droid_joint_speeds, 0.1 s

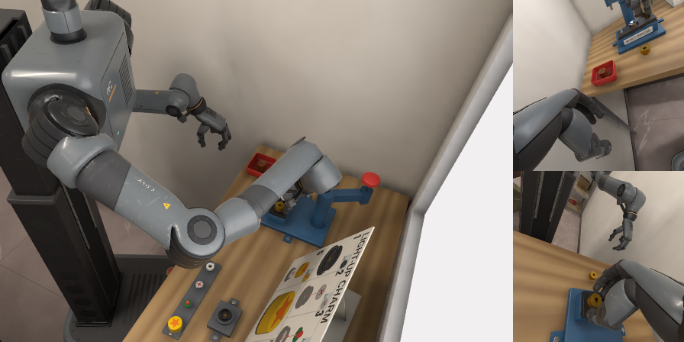R joints 54 38 -58 86 100 -79 -78, 519 -47 85, 2 0 -100, -59 81 -1, 32, tips 17 23 123, 26 71 125, 6 71 125, -13 40 66. L joints -42 12 -20 141 -8 -67 15, 314 236 44, -10 -1 -99, -99 -5 10, 40, tips 17 -18 123, 26 -75 124, 6 -75 125, -13 -40 67. Torso joints 727. Base. Camera 386 -759 932, 6 70 -71, 100 -2 6

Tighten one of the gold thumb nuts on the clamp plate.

[0.47, -0.71, -0.33, -0.93, -0.11, -1.14, -1.93, 0.67, 0.000, 0.000, 0.000, 0.000, 0.000, 0.000, 0.000, 0.000, 0.000, 0.000, 0.000, 0.000, 0.00, 0.00, -0.01, 0.00, -0.01, 0.00, 0.00, 0.58, 0.000, 0.000, 0.000, 0.000, 0.000, 0.000, 0.000, 0.000, 0.000, 0.000, 0.000, 0.000, 0.000, 0.000, 0.000, 0.00]
